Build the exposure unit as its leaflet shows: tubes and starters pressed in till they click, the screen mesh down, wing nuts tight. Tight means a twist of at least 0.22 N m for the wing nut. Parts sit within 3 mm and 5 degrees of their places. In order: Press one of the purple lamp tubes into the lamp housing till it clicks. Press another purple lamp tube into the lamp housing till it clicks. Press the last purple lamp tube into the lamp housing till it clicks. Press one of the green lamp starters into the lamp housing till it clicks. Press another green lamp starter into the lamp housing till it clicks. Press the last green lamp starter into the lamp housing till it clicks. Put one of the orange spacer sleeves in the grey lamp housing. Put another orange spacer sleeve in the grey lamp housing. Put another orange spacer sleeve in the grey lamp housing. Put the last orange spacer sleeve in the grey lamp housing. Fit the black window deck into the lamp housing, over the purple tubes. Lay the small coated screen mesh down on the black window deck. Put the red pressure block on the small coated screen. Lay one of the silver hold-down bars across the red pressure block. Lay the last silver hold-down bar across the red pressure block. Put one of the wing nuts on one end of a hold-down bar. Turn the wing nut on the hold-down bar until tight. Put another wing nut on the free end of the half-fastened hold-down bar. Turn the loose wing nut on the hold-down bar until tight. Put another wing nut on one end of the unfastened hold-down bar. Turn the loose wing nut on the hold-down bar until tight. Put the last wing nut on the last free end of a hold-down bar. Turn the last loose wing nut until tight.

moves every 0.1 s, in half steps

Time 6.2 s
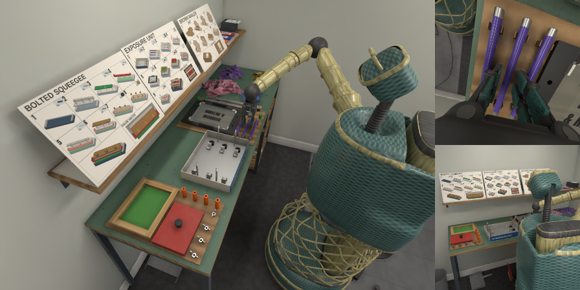C542 R552717541501600501406500535030e649618596

R502516499
R500510500
R500506500
R500504500
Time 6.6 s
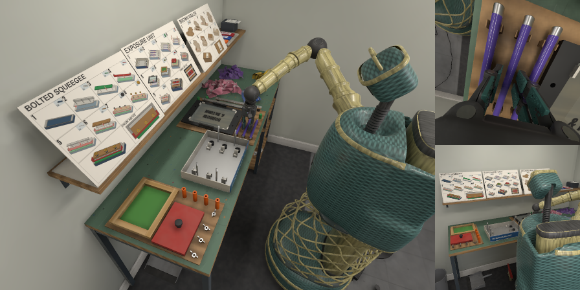C542 R552720541500600500406500535030e649619596

Re503510505
hold
hold
hold
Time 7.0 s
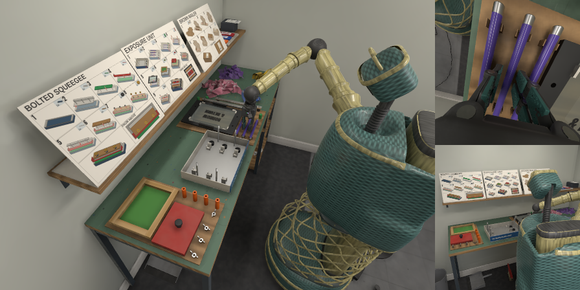C542 R552720541500600500406500535030e649620597

R499500498500500500470
hold
hold
hold
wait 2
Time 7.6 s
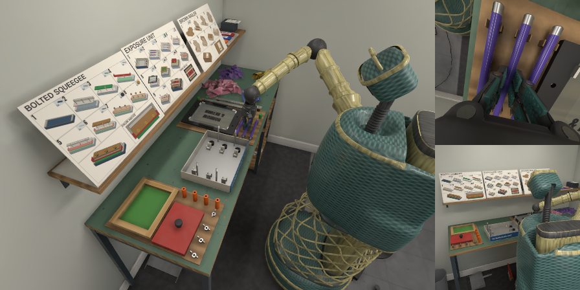C542 R552720541500600500406500535015e649620597

R501476497
R499450498
R500422500
R500404500e527468491
